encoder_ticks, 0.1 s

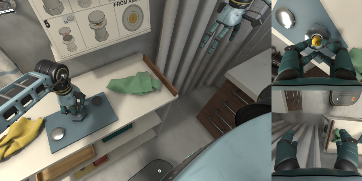R joints -40 84 66 113 -84 115 109, 348 -451 286, 0 0 -100, 0 100 0, 112, tips 19 -66 131, 19 66 131, -19 66 131, -19 -66 131. L joints 89 29 -102 84 -89 78 8, 520 117 92, 0 0 -100, 69 -73 0, 18, tips 19 17 130, 19 -18 131, -19 -5 126, -19 5 126. Torso joints 657. Base. Camera 144 81 630, 47 -33 -82, -58 -82 0
1594,3003,2793,3328,1089,3359,3286,112,19,-66,131,19,66,131,-19,66,131,-19,-66,131,3065,2378,888,3001,1032,2932,2139,18,19,17,130,19,-18,131,-19,-5,126,-19,5,126,657,0,0,2048

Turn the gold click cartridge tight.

1594,3004,2793,3327,1089,3359,3286,112,19,-66,131,19,66,131,-19,66,131,-19,-66,131,3063,2400,891,3019,1026,2939,1698,3,19,-4,122,19,14,114,-19,12,116,-19,-12,116,657,0,0,2048
